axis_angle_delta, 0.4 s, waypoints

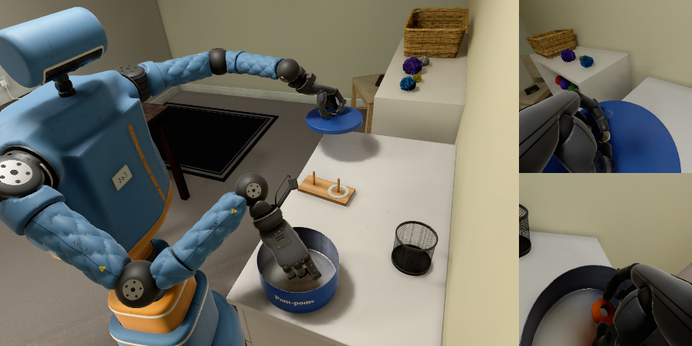R 616 -180 54, 18 16 -97, 55 -83 -3, 19, tips 17 22 107, 26 70 109, 6 44 65, -13 42 58. L 665 383 133, 32 -28 -91, -65 -76 0, 5, tips 17 -32 107, 25 -61 109, 6 -45 63, -14 -43 56. Camera 690 -665 703, -23 77 -60, 97 20 -12

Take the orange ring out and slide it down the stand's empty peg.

right position: 0.0 3.3 6.0; rotation: 0.16 -0.05 0.99 5.4; gripper: 0.5; thumb: 0.1 0.3 -0.1; index: 0.0 -0.5 -0.1; middle: 0.0 0.0 0.0; ring: 0.0 -0.1 0.1
left position: 0.0 0.0 0.0; gripper: 0.0; thumb: 0.2 -0.9 -0.4; index: -0.1 0.9 -0.4; middle: 0.0 0.0 0.0; ring: 0.0 0.0 0.0
